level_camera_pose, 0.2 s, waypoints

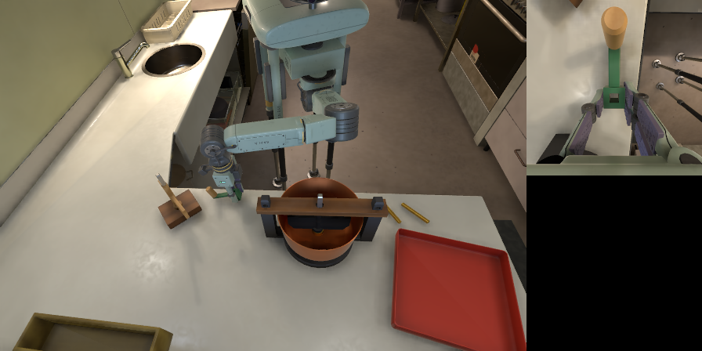R -183 739 534, 5 100 0, 12 -1 99, 30. Base. Camera 1672, -9 77 63, 99 12 0
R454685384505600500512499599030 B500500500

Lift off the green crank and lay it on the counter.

R454687384505600500512499599019
